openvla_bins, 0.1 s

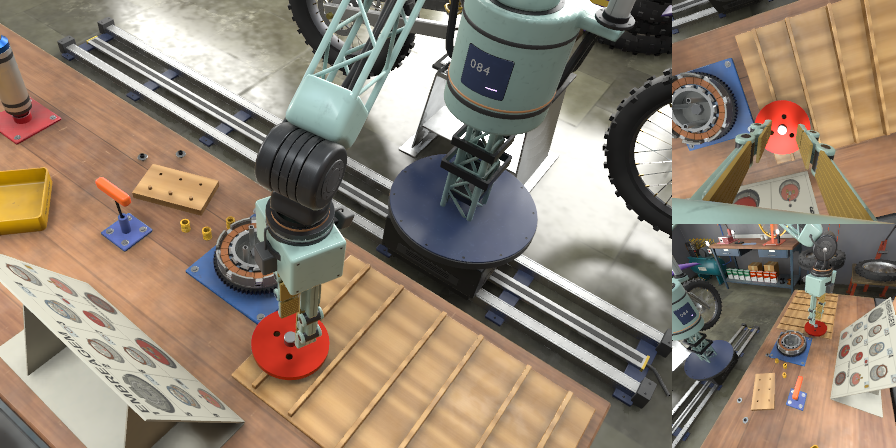R -62 153 1014, -6 66 75, 47 68 -56, 50. Base. Camera 960, 6 -66 -75

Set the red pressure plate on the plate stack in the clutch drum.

128 129 130 128 128 128 73 128 128 128
